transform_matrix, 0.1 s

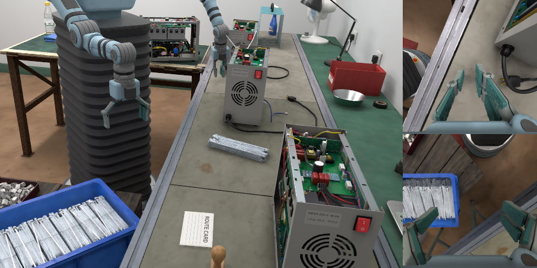R 510 -160 363, 0 0 -100, 0 100 0, 120. L 105 580 311, -19 19 -96, 34 93 12, 24. Camera 1561 -694 908, -70 57 -44, 61 79 5
right matrix: -1.000 -0.001 0.000 0.510 -0.001 1.000 0.001 -0.160 0.000 0.001 -1.000 0.363; gripper: 0.120
left matrix: -0.920 0.343 -0.189 0.105 0.308 0.932 0.191 0.580 0.241 0.118 -0.963 0.311; gripper: 0.024

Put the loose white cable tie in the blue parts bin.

right matrix: -1.000 -0.001 0.000 0.510 -0.001 1.000 0.000 -0.160 0.000 0.000 -1.000 0.363
left matrix: -0.956 0.281 -0.084 0.156 0.268 0.954 0.134 0.599 0.117 0.106 -0.987 0.314
